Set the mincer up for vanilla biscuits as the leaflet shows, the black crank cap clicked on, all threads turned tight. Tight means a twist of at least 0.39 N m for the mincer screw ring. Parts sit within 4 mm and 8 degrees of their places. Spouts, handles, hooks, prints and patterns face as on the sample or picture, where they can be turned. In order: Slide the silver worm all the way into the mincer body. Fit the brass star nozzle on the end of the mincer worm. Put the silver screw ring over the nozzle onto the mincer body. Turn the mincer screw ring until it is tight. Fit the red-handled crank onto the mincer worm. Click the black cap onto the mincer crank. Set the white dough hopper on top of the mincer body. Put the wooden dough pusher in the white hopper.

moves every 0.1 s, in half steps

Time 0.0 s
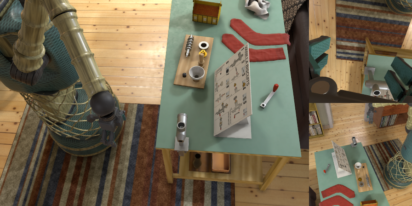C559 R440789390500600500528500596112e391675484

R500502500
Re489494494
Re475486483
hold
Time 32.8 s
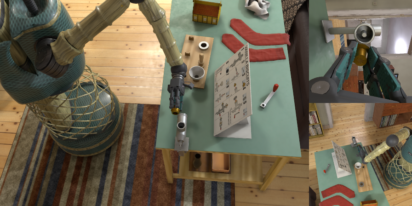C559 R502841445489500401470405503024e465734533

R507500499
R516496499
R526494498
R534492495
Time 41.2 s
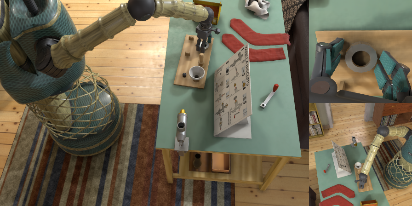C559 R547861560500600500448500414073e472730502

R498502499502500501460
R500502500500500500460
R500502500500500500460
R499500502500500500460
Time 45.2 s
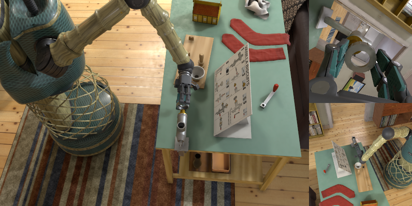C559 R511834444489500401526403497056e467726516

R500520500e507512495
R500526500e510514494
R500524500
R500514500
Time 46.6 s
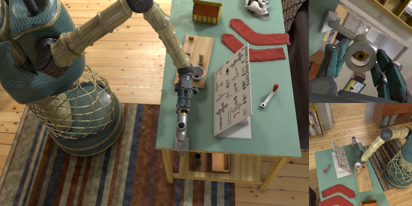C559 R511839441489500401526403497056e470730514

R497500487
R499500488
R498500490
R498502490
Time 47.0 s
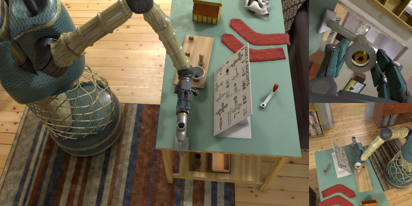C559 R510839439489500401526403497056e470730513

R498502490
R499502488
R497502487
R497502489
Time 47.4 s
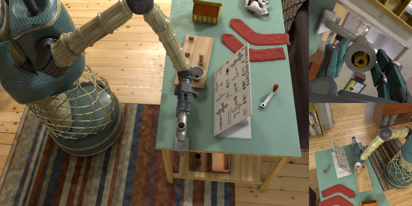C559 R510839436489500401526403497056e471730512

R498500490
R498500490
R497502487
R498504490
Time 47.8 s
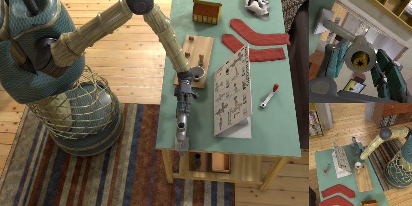C559 R510838435489500401526403497056e471730511

R500504500
hold
hold
hold
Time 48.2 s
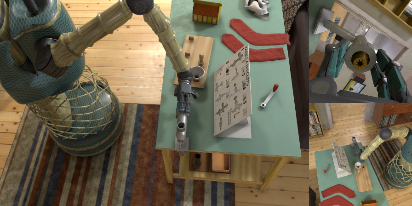C559 R510838435489500401526403497056e471730511

hold
hold
R499504497496500473500
R499502497494500443500
R499502497490500418500e495502527
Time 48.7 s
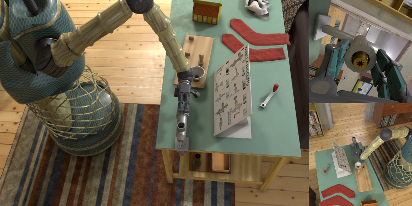C559 R510838435489500401512401499056e470730514

R501502498489500404500
R501502498488500397500e491506538
R501502498488498397500
R501502498488498397500e491512543
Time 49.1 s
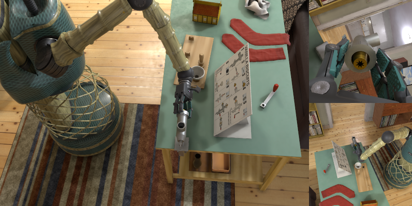C559 R510838434489500401444417506056e469733522

R501502498488498397500
R501502498486498396500
R501502498486498396500e489518548
R501502498486498396500
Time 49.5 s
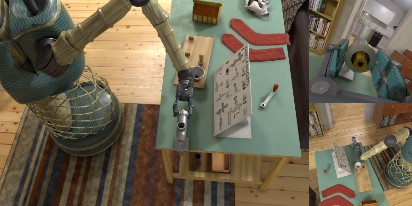C559 R510838434488501401401490512056e467737531

R501502498486498396500
R501502498486498396500e489530553
R501502498485498398500
R501502498485498398500
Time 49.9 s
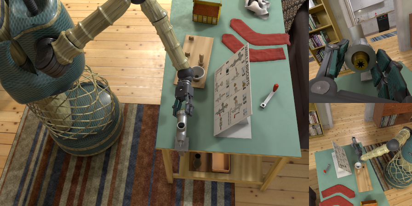C559 R510838434488501401423563510056e465742542

R503502499485498398500e486540553
R502502501485498398500
R502500501485498398500e485538546
R503500499485500402500e493520521
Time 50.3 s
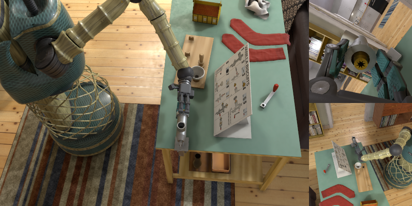C559 R510838434489502401489599503056e462750552

R503500499485500407500e499500502
R501500498486500409500e500506504
R501500498488500410500e499502502
R502500501488500410500e499510506
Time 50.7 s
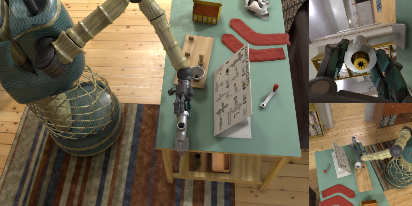C559 R510839434489501401555584495056e462751553

R502500501488500410500e499502502
R502500501487500412500e501498498
R502500501490500420500e506488485
R500500500491500435500e508474471
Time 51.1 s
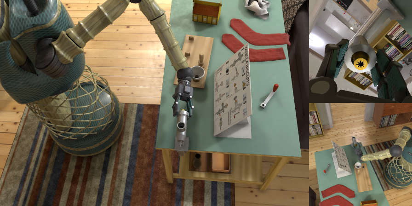C559 R510839434490501401591540491056e462750552

R500500500494502463500
hold
R502500501
hold
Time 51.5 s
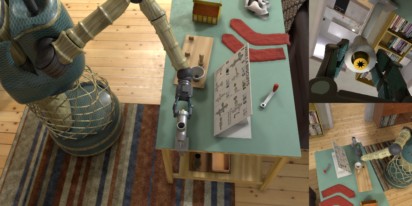C559 R510839434490500401598518490056e463748550

R500502500500500500500 B500500500
hold
hold
hold
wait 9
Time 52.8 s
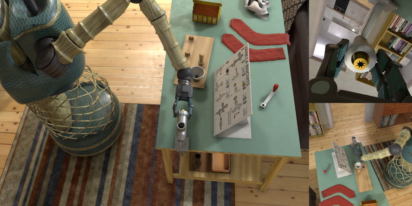C559 R510839434490500401598518490056e463749550

R500502500501502528512e512458450
R500502500505502559500e526432403
R499500497509502583500e521438407
R499500497510502598500e514458430
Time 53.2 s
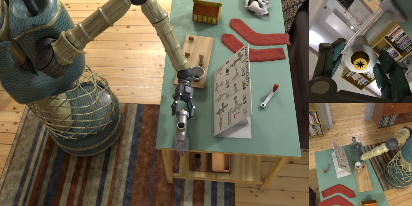C559 R510838434489500401584553491068e467739536

R500502500512502603500
R500502500512502603500e508472450
R500502500511500605500
R498502499511500605500e506478454
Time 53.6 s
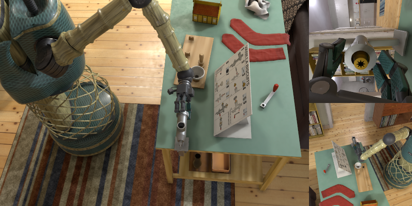C559 R510838434489500401523597498068e469734525

R498502499510502598500e503486468
R501502498510502593500
R499502502511500596500
R497502501511500600500
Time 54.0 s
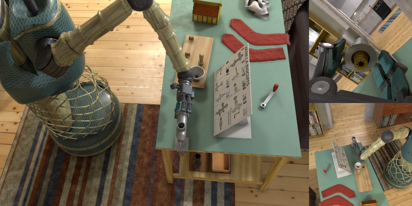C559 R510839434489500401452588506068e470732518

R498502499510500602500e502484461
R500502500512502603500
R501502498511502605500e503486459
R500502500511500605500
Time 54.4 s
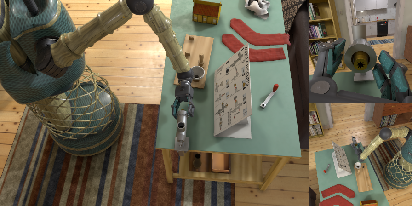C559 R510838434489500401408538511068e471729510

R500502500511500605500e501486464
R500502500512502603500
R498502499512502603500e500490466
R498502499511500605500
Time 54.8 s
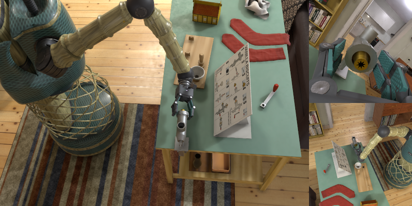C559 R510839434489500401409461510068e471728503

R500500500511500605500e500492469
R500500500511502605500
R498502499512502603500e500492470
R499504502512500603500
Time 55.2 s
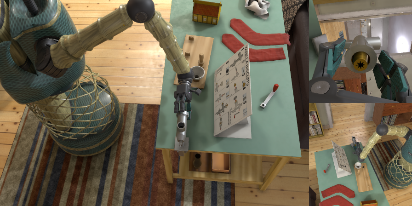C559 R510838434489500401472404503068e472728497

R500502500511500605500e499494472
R500502500511502605500
R500502500510502593500e499494477
R498500499510500577500
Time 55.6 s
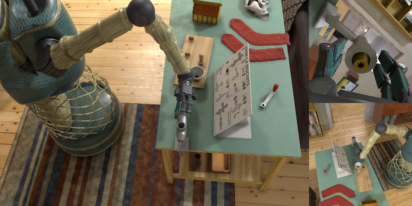C559 R510838434489500401546411495068e472728492

R498502499506500550500
hold
hold
R500500500500500500500
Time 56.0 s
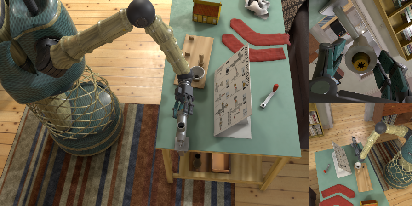C559 R510839434489500401564424493068e472728491

hold
R499502502501500498460
R499502502498500478460
R500502500494500452460e497494505
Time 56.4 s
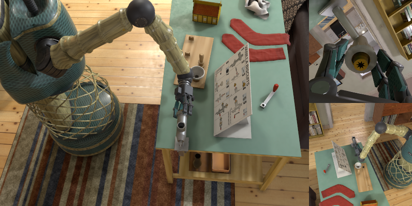C559 R510838434489500401559420494056e472727491

R498502499491500426490
R498502499490500407490e498496517
R498502499490500398490
R498504499489498395500e496496521
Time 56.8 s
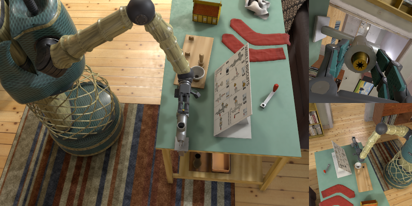C559 R510838434489500401509400499056e472727495

R498504499489498395500
R498504499488498397500e496498525
R498504499488498397500
R498504499486498396500e495500531
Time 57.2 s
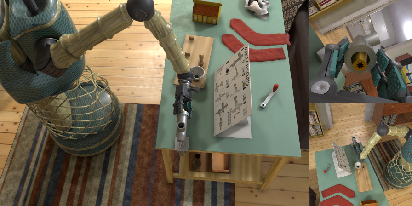C559 R510838434488500401436423507056e472728500

R498504499487498394500
R498504499487498394500e495502531
R498504499486498396500
R498504499488498397500e494502533
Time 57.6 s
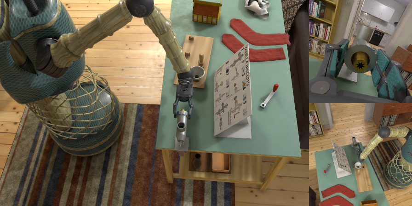C559 R510838434488500401401502512056e471729507

R500504500488498397500
R500504500486498396500e494506537
R500504500486498396500
R500502500486498396500e494508542
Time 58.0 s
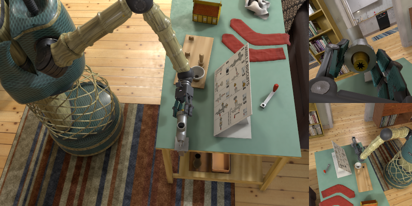C559 R510838433488501401431572509056e470730515

R500502500486498396500
R500502500484498395500e492514546
R500502500484498395500
R500502500484498395500e492518550
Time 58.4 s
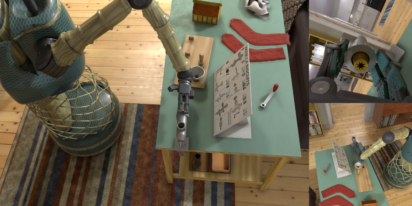C559 R510838433488502401492600503056e468733524

R500502500484498395500
R502502501484500397500e491524552
R502500501485500398500
R502500501484500395500e489528551
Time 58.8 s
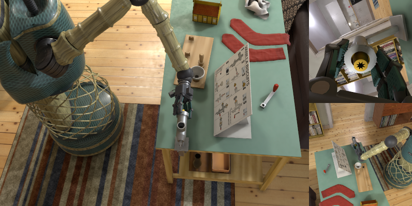C559 R510839433489502401571570493056e467738534

R500500500486500405500e496508516
R500500500489500422500e501500498
R500500500492502451500
R500500500495502479500
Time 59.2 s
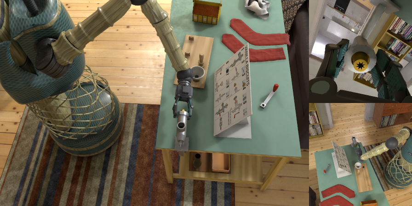C559 R510839433490501401598519490056e466740537

hold
hold
R500502500500500500500
hold
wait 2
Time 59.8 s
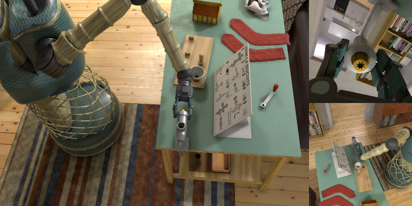C559 R510839433489500401598517490056e466740537

R500500500502500530512
R500500500506502562500e504480471
R500500500509502583500
R500502500510500598500e507472452
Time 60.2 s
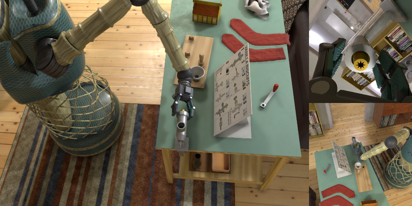C559 R510838433489500401589545490068e467737532

R499502502512500603500
R500502500512502603500e508476450
R500502500511502605500
R499504497511500605500e506482454
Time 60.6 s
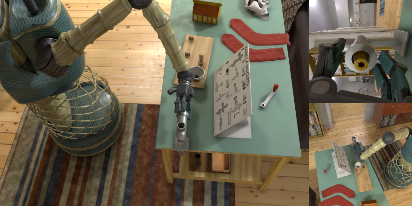C559 R510838433489500401523597498068e469733522

R498502499511500605500
R498502499511502605500e504482457
R500500500512502603500
R500502500512500603500e503486459
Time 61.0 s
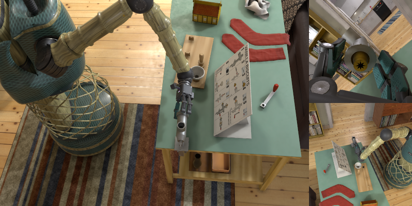C559 R510838433489500401447585506068e470730513

R500502500511500605500
R498504499511502605500e501490462
R500502500512502603500
R498502499512500603500e500488466
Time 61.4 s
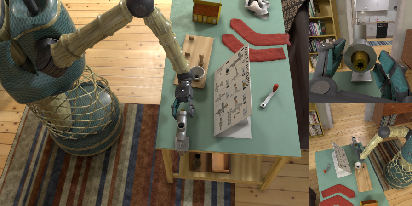C559 R510839433489500401403522511068e471729505

R498500499512500603500
R500502500511500605500e500492469
R502502501511502605500
R498502499511502605500e500494473
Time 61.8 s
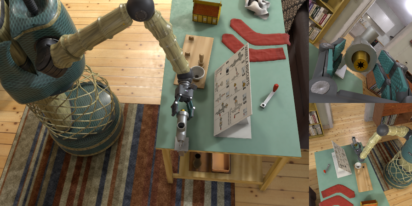C559 R510838433489500401416447510068e472728499

R498502499512500603500
R500502500512500603500e499492472
R500502500511502605500
R500502500511502605500e499494475
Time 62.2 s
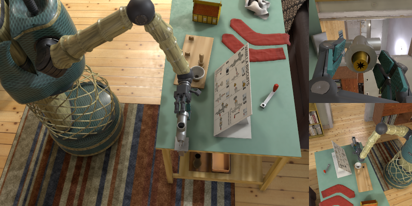C559 R510838433489500401468405504068e472728494

R499502502512500603500
R498502499513500601500e499494477
R498502499509502590500
R500502500508502572500e498496483
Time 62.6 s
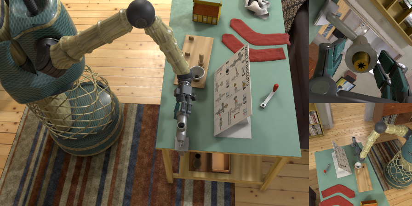C559 R510838433489500401543410495068e472727489

R499502502504500540500
R500500500
hold
hold
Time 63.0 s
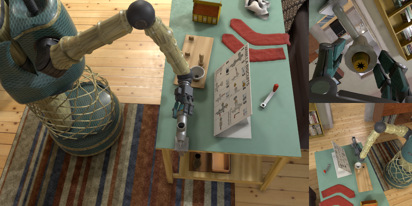C559 R510838433489500401564424493068e472727488

R500502500497500476460
R498502499494500450460e497494505
R499502502492500428460
R497504501492500415460e495494513
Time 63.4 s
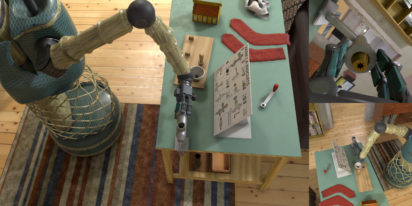C559 R510838433489499401543410496056e472727490

R497504501491498410490e495494513
R497504501491498410490
R497504501491498410490e497496519
R497504501489498409500
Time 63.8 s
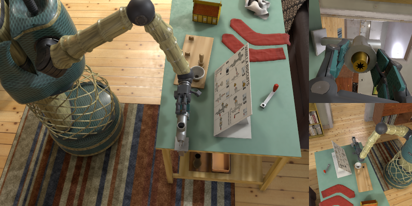C559 R510838433489500401478402503055e472727493

R497504501489498409500e496496521
R497504501489498409500
R497504501489498409500e496496525
R497504501491498410500
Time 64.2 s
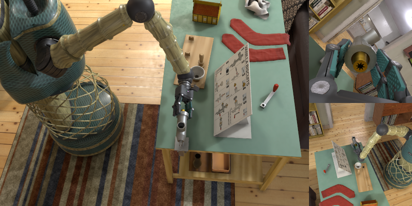C559 R510838433489500401417445510055e472728498

R497504501491498410500e496498525
R497504501489498409500
R497504501489498409500e495498527
R497504501489498409500
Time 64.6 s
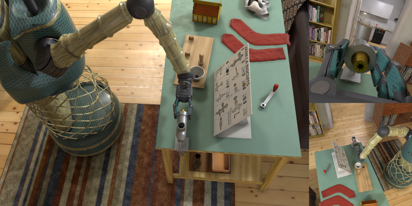C559 R510838433488500401401510512055e471728503

R498502499489498409500e493500530
R498502499489498409500
R499502502489496409500e494502533
R499502502488496410500
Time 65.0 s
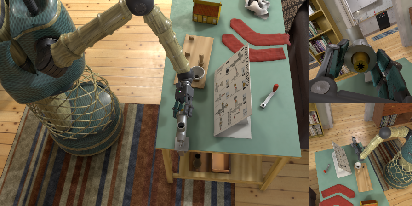C559 R510838433488501401430571509055e471729509

R500502500487498408500e494506537
R500502500503502524500e498492486
R500502500508502558500
hold
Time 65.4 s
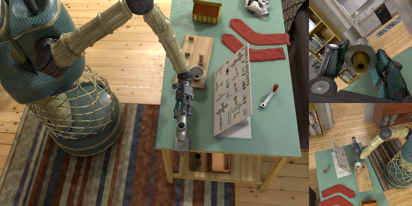C559 R510838433489501401439579508056e471729510

hold
hold
R500502500502500510517
hold
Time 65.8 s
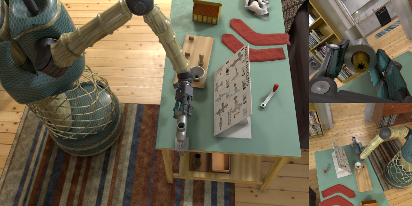C559 R510838433489501401436576508056e471729510

hold
hold
hold
hold
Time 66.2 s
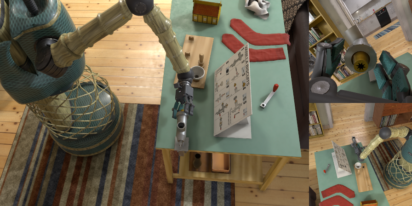C559 R510838433488501401433574508072e471729509

R495498509
R490492515
R484486527
R481480537
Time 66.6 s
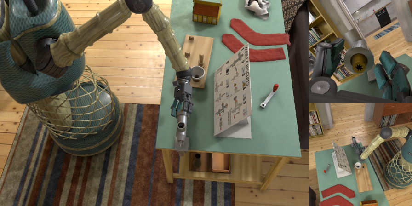C559 R508837436489501401433574508072e469727512

R478478543e477468518
R479480541e477470518
R483486529
R487492520
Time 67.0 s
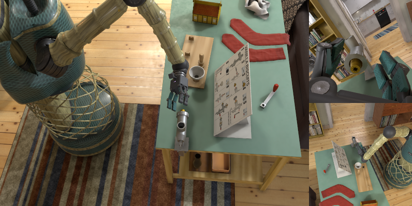C559 R504832443489501401433574508072e465722516

hold
hold
R500502500
hold
hold
